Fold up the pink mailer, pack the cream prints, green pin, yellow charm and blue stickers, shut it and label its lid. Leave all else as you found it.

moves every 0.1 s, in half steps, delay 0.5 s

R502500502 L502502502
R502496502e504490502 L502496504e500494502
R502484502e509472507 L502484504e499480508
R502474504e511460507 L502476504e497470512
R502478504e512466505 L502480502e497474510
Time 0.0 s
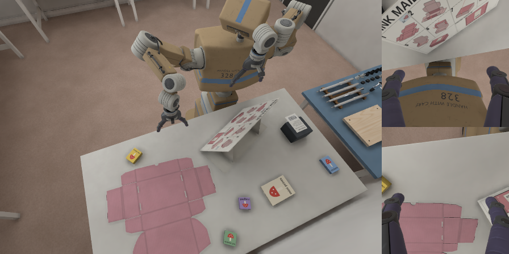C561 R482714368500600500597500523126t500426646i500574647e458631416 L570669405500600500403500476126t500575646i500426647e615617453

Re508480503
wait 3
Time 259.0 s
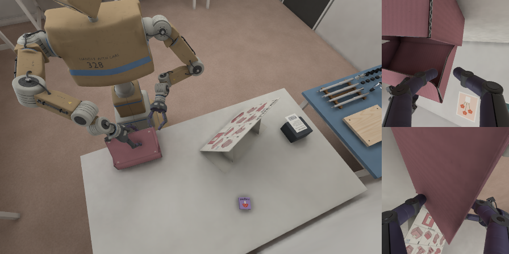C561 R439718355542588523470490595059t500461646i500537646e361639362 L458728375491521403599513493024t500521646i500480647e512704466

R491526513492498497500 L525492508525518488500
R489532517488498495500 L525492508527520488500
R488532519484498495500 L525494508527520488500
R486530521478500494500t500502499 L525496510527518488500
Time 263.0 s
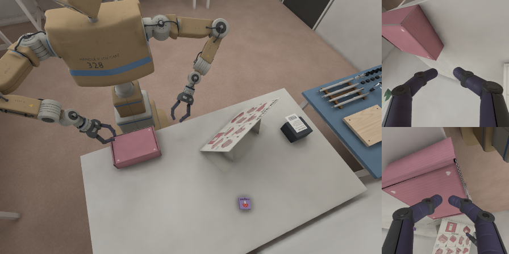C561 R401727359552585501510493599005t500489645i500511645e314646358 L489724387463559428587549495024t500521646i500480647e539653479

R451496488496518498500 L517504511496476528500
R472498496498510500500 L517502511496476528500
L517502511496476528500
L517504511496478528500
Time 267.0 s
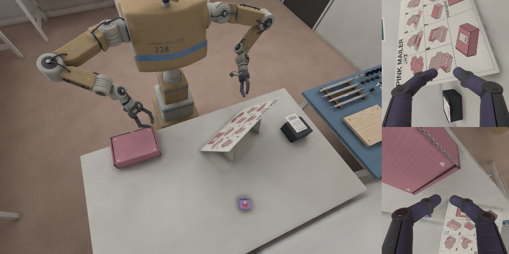C561 R454724379553581475542500591012t500485646i500514647e365648401 L592724435503524403490597524024t500521646i500480647e614664522

B498540505
B498533504
R496502500500500498500 B498527503
B499520502
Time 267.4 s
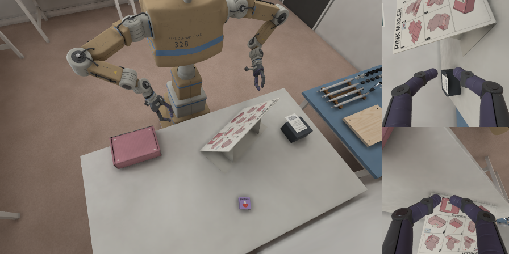C561 R480724389553581476540500592012t500485646i500514647e390648410 L616724448504524403490597524024t500521646i500480647e636664535

B499513501
hold
hold
hold
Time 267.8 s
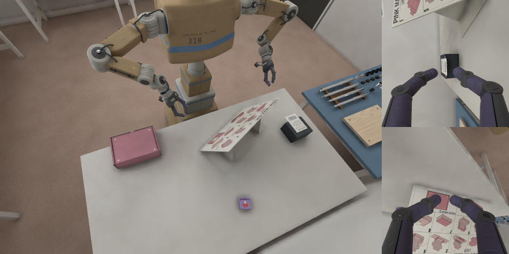C561 R498724397554581477539500592012t500485646i500514647e408648416 L633724457506524403490597524024t500521646i500480647e652664545

hold
hold
L507506483
L517512459
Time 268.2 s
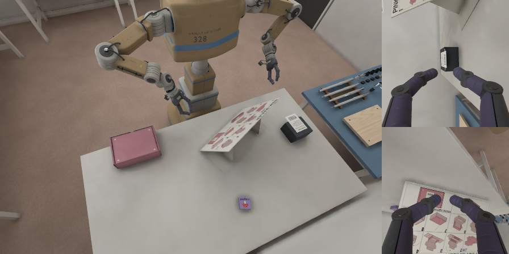C561 R504724399554581477539500592012t500485646i500514647e413648418 L639724460506524403489597524024t500521646i500480647e657664548

L527518440
L534522431
L537522421
L537522421
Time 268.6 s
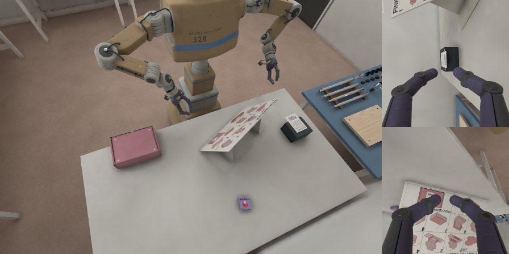C561 R503724399554581477539500592012t500485646i500514647e413648418 L639724460506524403490597524024t500521646i500480647e657664548

L537524419
L537524421502502500500
L534520427e495520443
L530520432
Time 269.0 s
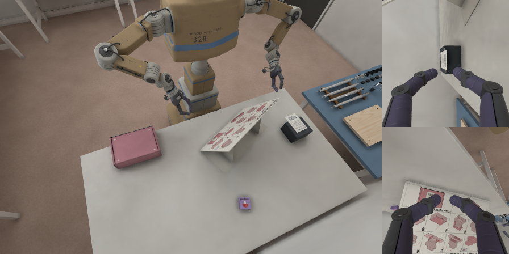C561 R503724399554581477539500592012t500485646i500514647e413648418 L644728448506524403490597523024t500521646i500480647e657668542

L523516444
L516514457
L506508476
L500502494
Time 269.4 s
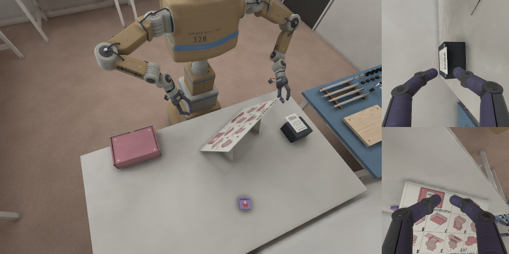C561 R503724399554581477539500592012t500485646i500514647e413648418 L653733427505524403490597523024t500521646i500480647e656674532

hold
hold
hold
hold
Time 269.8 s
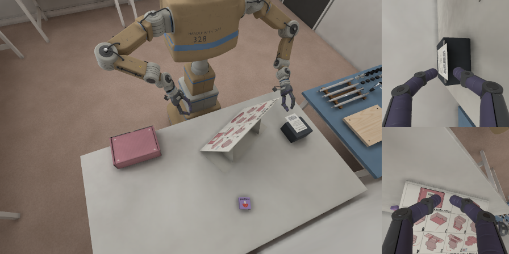C561 R503724399554581477539500592012t500485646i500514647e413648418 L658736416505524403490597524024t500521646i500480647e654679522

L499506486
L500510470
L501510462500498500500
L501510464
L501508468
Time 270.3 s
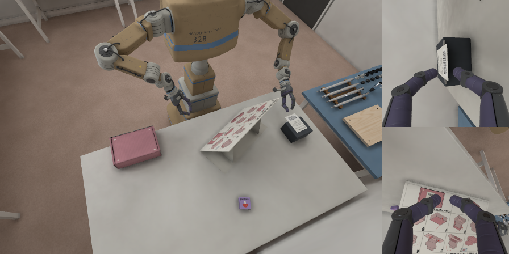C561 R503724399554581477539500592012t500485646i500514647e413648418 L657736416505525403490597524024t500521646i500480647e654679521

L500508474
L499506486
hold
hold
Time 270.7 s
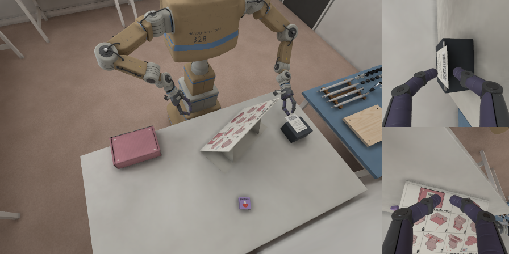C561 R503724399554581477539500592012t500485646i500514647e413648418 L658738409506524403489597524024t500521646i500480647e652681517

L500500502
hold
hold
L502500502
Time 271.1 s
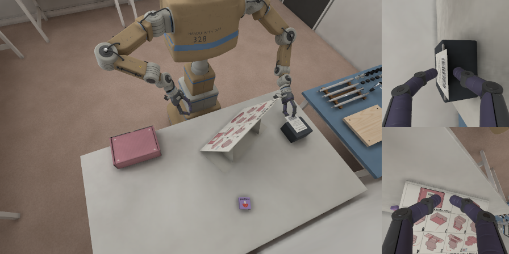C561 R503724399554581477539500592012t500485646i500514647e413648418 L658740404506525403489597524024t500521646i500480647e649684512

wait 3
Lt500494500i500505500
hold
Lt500494500i500505500
Lt500494500i500505500
Lt500494500i500505500
Lt500494500i500505500
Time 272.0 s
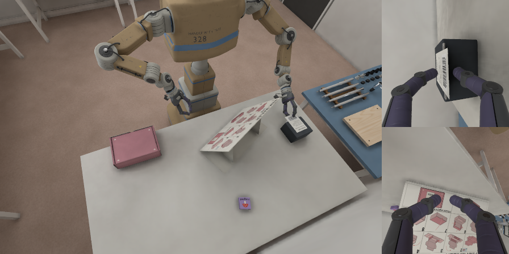C561 R503724399554581477539500592012t500485646i500514647e413648418 L658739404506525403489597524024t500521646i500480647e649684512

Lt500494500i500505500
Li500505500
Li500506500
Lt500496498i500506498
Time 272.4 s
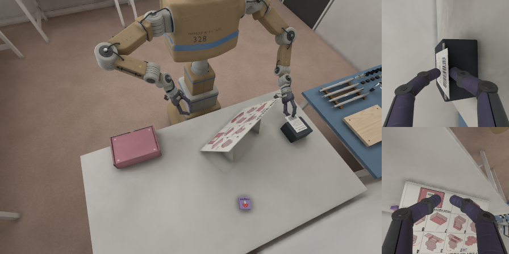C561 R503724399554581477539500592012t500485646i500514647e413648418 L658739404506525403489597524012t500513646i500485647e649684512

Lt500488494i500517491
Lt500480488i500527483
Lt500478487i500530481
hold
